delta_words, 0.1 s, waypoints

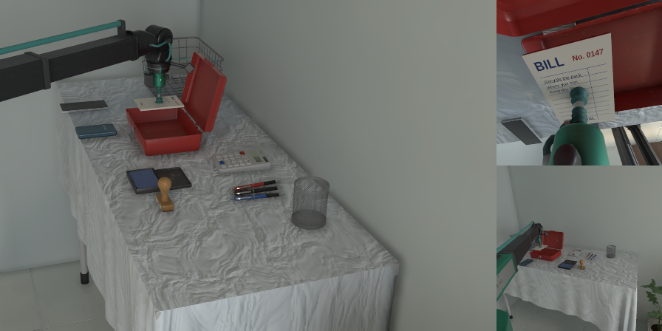R -233 728 1966, 0 100 0, 36 0 -93, 0. Camera 815, 2 43 90, 100 -4 0

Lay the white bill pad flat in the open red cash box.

R down 10
